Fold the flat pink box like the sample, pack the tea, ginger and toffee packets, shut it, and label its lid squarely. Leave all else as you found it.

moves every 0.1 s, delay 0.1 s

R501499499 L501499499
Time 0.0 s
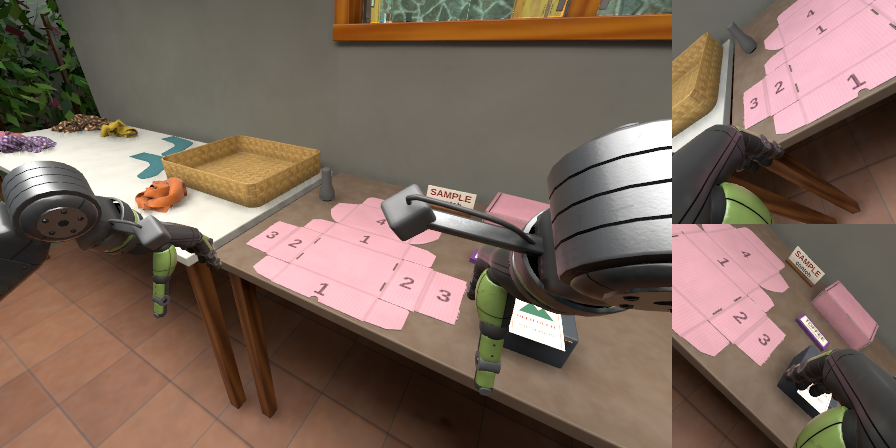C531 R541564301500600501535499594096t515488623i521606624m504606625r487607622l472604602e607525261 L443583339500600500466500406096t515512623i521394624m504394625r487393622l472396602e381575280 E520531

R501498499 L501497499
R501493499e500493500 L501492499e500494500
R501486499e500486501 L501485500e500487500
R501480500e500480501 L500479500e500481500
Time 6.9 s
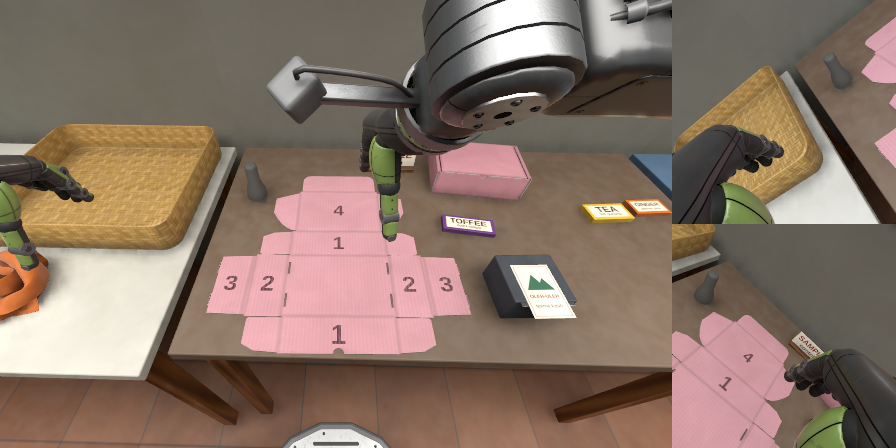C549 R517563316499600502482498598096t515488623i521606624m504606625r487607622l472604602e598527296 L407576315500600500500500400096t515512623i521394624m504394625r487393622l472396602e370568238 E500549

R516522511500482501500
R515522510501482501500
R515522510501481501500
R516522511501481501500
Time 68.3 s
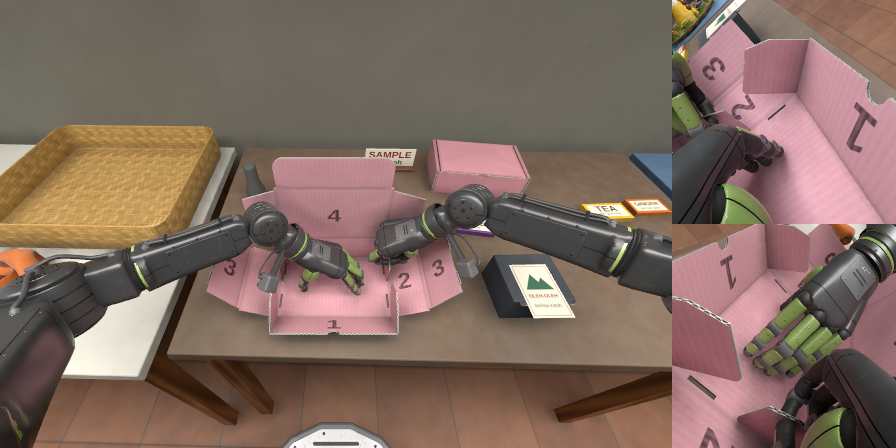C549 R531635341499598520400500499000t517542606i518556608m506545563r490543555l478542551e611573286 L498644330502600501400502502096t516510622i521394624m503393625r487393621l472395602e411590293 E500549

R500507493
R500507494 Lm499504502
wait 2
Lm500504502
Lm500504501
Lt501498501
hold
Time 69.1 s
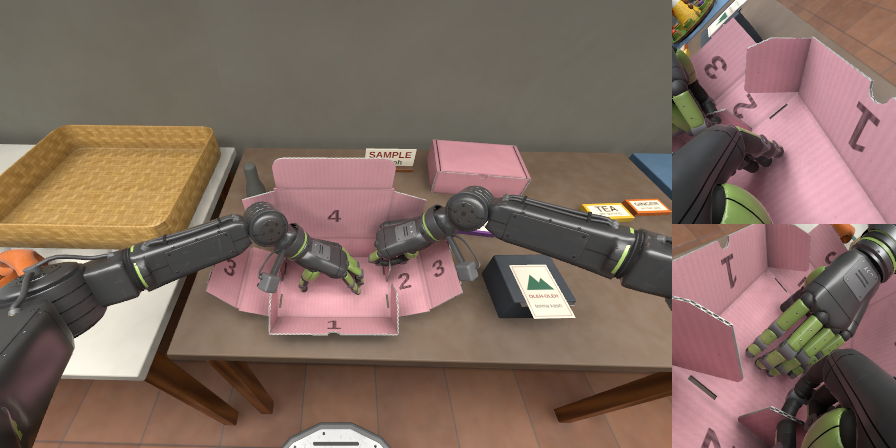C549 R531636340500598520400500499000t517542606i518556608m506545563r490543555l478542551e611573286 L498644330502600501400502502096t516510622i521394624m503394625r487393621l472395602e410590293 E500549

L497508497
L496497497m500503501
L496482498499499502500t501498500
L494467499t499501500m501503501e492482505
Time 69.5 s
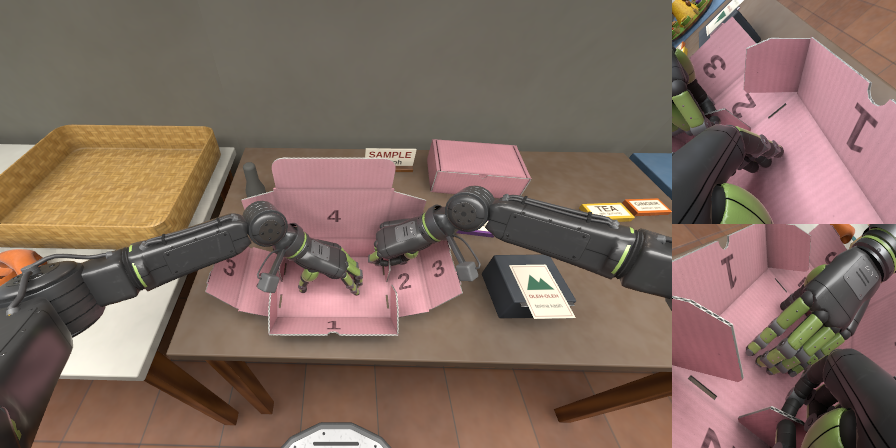C549 R531635340499598520400500499000t517542606i518556608m506545563r490543555l478542551e611573285 L497641329501600500400501501096t517508623i521394624m503396626r487393621l472395602e409588292 E500549

L491460499500499501500t498504500m501498500
Rt505515491 L489459499m501497499
L489461499
L493474499
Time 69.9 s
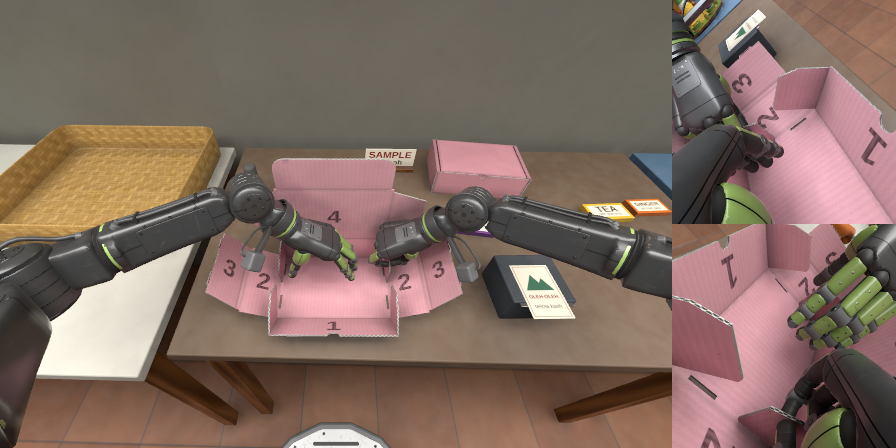C549 R531636340500598520400500499000t517542606i519556608m506545563r490543555l478542551e612573285 L493624329500600500400500500096t515512623i521394624m504394626r487393621l472395602e405580294 E500549

hold
hold
hold
hold
hold
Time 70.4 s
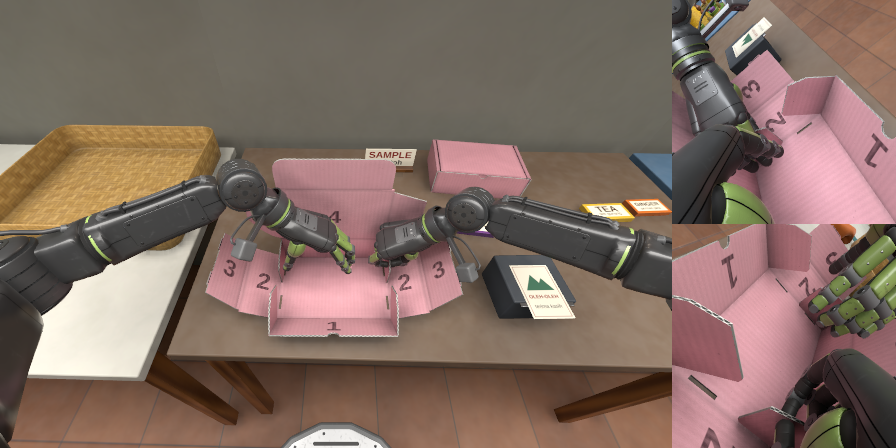C549 R531636339500598520400500499000t518542606i519556608m506545563r490543555l478542551e612573285 L492622329500600500400500500096t515512623i521394624m504394625r487393621l472395602e404579294 E500549

L501500499
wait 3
Lt503498501i500498499
Lt530479502i501494497m500493499r500498499
Lt555449491i503477487m500482496r499488496l498497498
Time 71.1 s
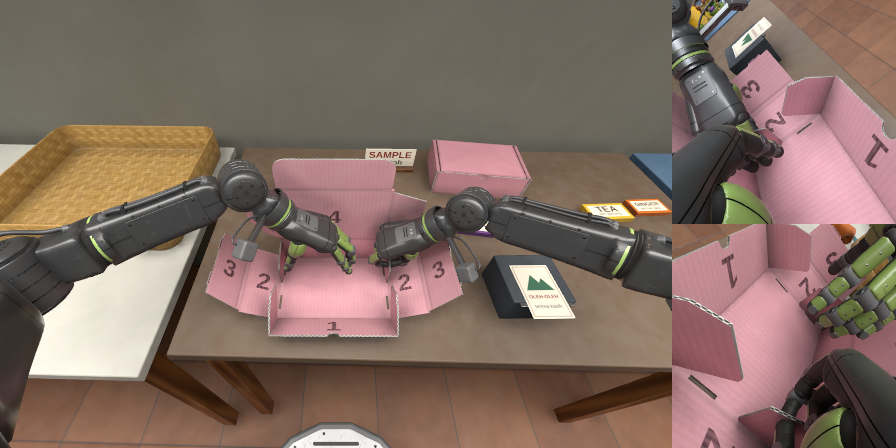C549 R531636339500598520400500499000t518542606i519556608m506545563r490543555l478542551e612573285 L492622329500600500400500500096t518511624i521394624m504393625r487393621l472395602e404579294 E500549

Lt555422471i505468479m500469489r497478490l494493495
Lt520412454i504469477m500463480r496470481l491486488
Lt486431460i503483485m500476485r497478485l490484486
Li501492492m500489491r498489491l493489489
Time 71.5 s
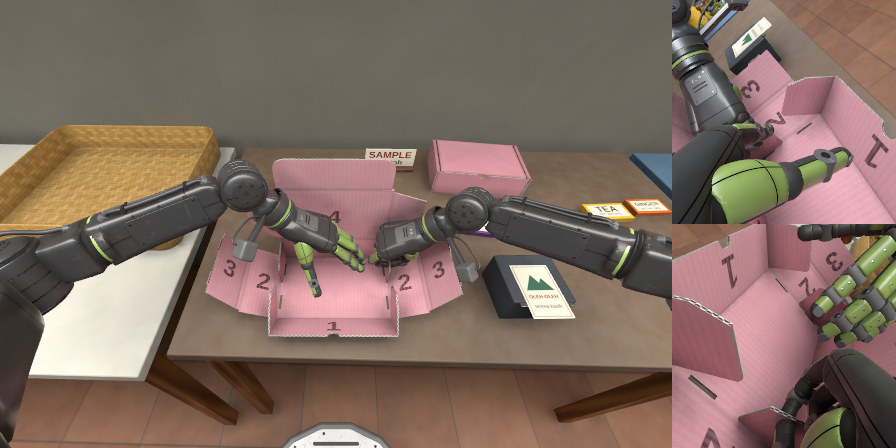C549 R531636339500598520400500499000t518542606i519556608m506545563r490543555l478542551e611573285 L492622329500600500400500500047t577422589i525364605m504355610r484366607l466387596e404579294 E500549

Lt490490494i500503502m500496496r499494494l497495494
Lt498504505i499536516m500516511r500503503l499498497
Lt498516515i496581502m501574518r502545520l501517510
Lt488525521i495588462m501606483r506594502l509560510
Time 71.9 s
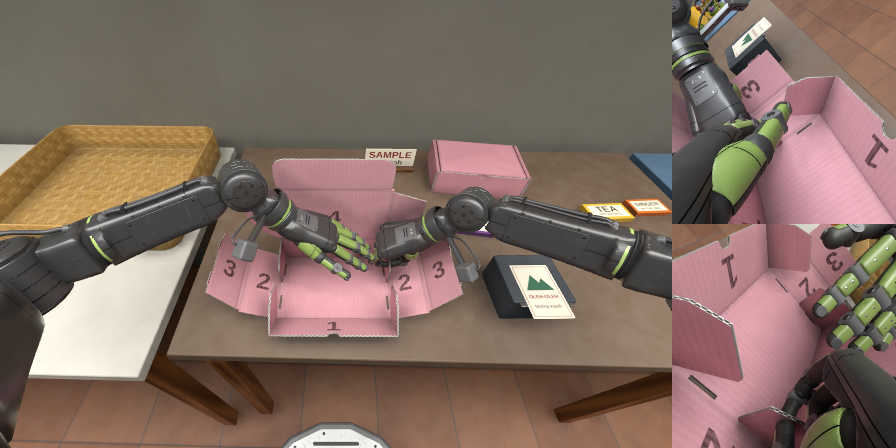C549 R531636339500598520400500499000t518542606i519556608m506545563r490543555l478542551e611573285 L492622329500600500400500500015t560402580i525385618m504360614r483361604l461382591e404579294 E500549

Lt477527519i496555445m501584446r507594455l516580479
Lt480519510m501537447r504554438l514558454
Lt487510505l509522458
Lt496505502i500499495m500500493l503501482
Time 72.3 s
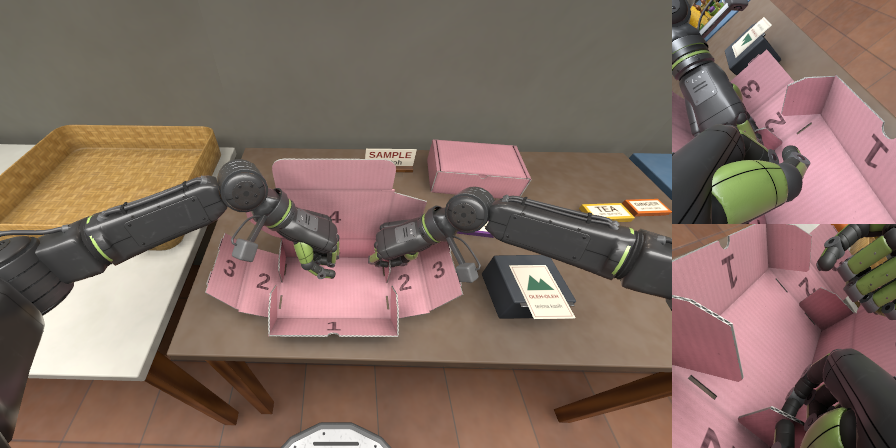C549 R531636339500598520400500499000t518542606i519556608m506545563r490543555l478542551e612573285 L492622329500600500400500500000t537431601i520459567m506461570r490463562l478464562e404579294 E500549

Lt498504501i500499497m500499494l500498495
L491498495500500497500r500500499l500499497
L472497484499500491500l501500498
L456497476497500486500t498500500l501500499
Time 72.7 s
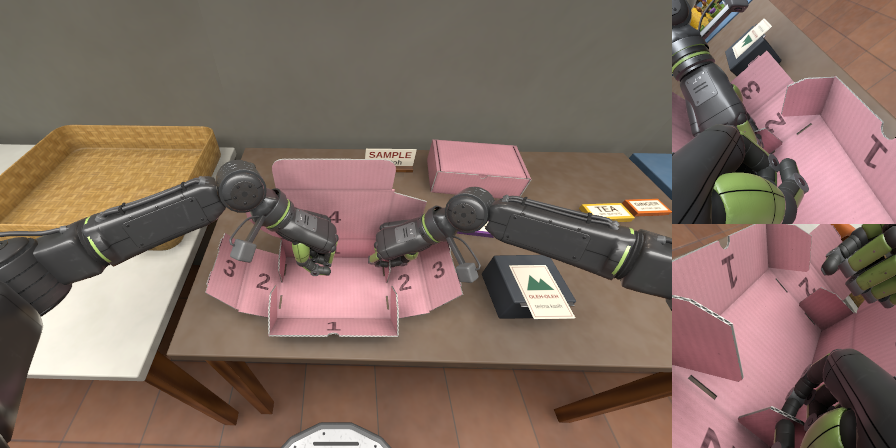C549 R531636339499598519400500499000t518542606i519556608m506545563r490543555l478542551e611573285 L489622327504600500400504500000t535435602i520458564m506460564r490463559l478462556e398580288 E500549

L451498473497500484500t499500500l501500499
L458502477497500486500
L471512484498500490500l500500499
L485519492498500495500
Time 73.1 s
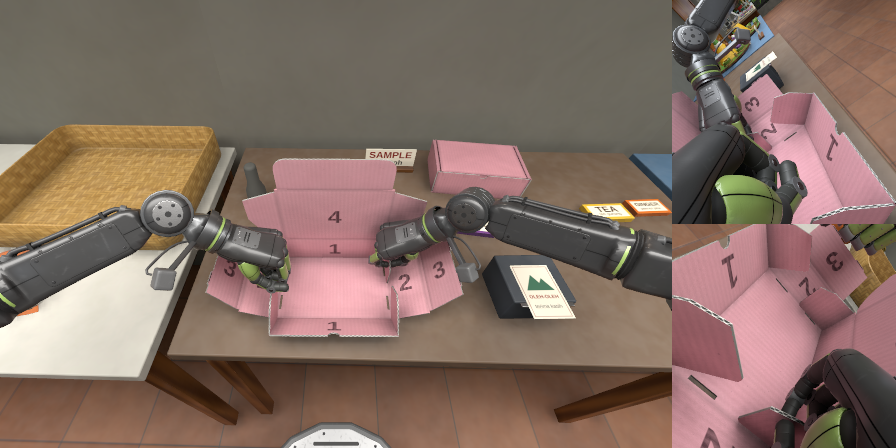C549 R532636340500598520400500499000t518542606i519556608m506545563r490543555l478542551e612573286 L472622317525597496403525500000t534435602i520458564m506460564r490463559l478463555e383580269 E500549

L495521498e499504496
L500516503
L501508509499500500500
L500504512
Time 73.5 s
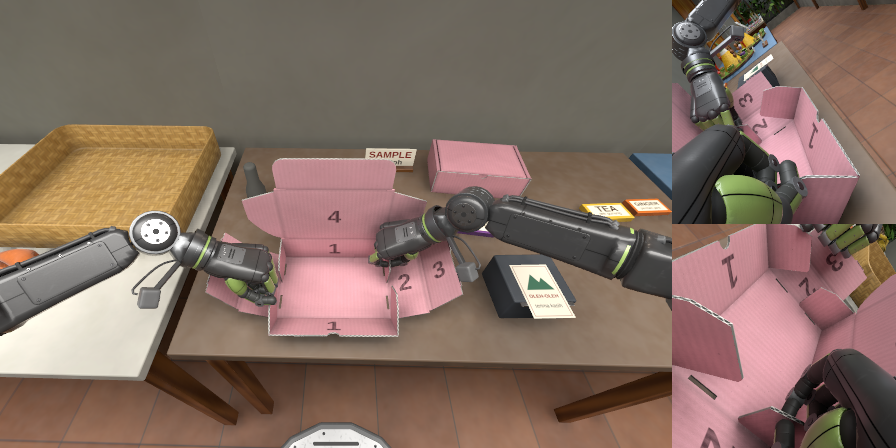C549 R531636340500598519400500499000t518542606i519556608m506545563r490543555l478542551e612573286 L469630317528596495404528499000t535434600i520458564m506460564r490463559l478463555e383582269 E500549

L500505514498500500500
L500506514498500501500
L500506514498500501500t500503504
L500507513498500501500
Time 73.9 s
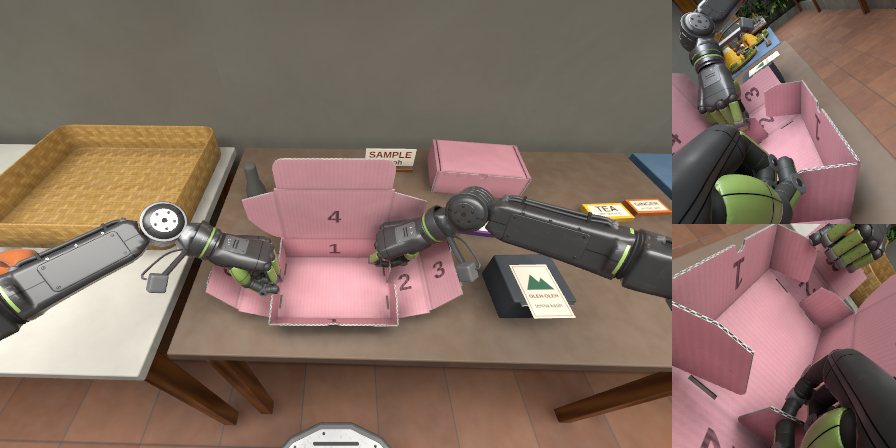C549 R531636340500598519400500499000t518542606i519556608m506545563r490543555l478542551e612573286 L469631324528596492404528498000t535432599i520458564m506460564r490463559l478463555e387584273 E500549

L500508512498500501500t499504505
L501509511498500501500
L501510510498500501500t499505505
L500511508497500501500t499505506
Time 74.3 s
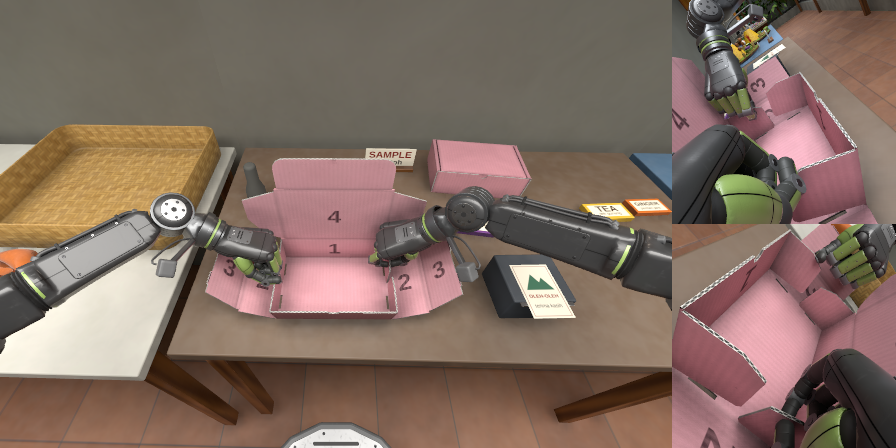C549 R531636340500598519400500499000t518542606i519556608m506545563r490543555l478542551e612573286 L469633329528595488404528497000t534433600i520458564m506460564r490463559l478463555e391586277 E500549

L500510506496501501500
L500509503496501501500t500506506
Lt500506506
hold
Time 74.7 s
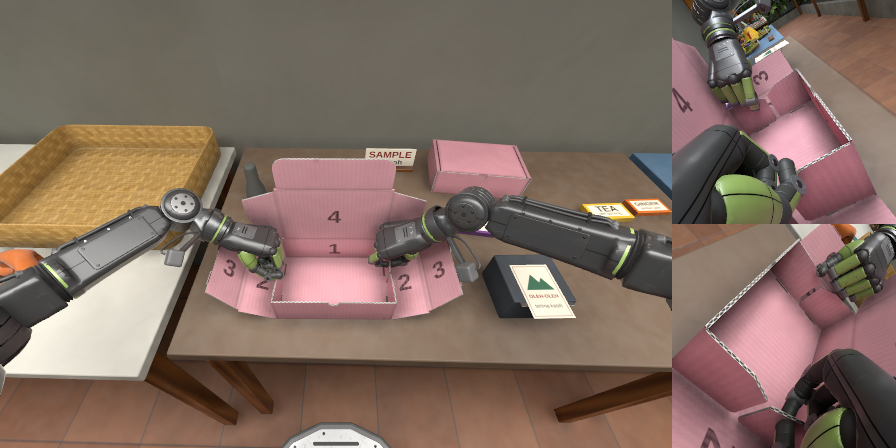C549 R531636339500598519400500499000t518542606i519556608m506545563r490543555l478542551e612573285 L469636332529594483404528496000t534433601i520458564m506460564r490463559l478463555e394587280 E500549

Lt500506506
hold
Rt502509496i502491495 Lt500507506
Rt500501500i500499500 L500505497
Rt500498500i500502500
Rt500495500i499504500 Lt500507506
